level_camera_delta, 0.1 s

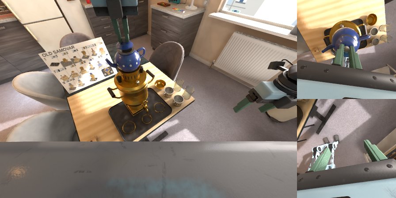R 383 324 186, 1 100 0, 100 -1 0, 88. L -87 155 372, -2 98 18, 100 0 10, 14. Base. Head 0 54. Camera 1377, 0 81 58, 100 0 0

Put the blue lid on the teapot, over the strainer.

R500500500 L500509500500500500486 B500500500
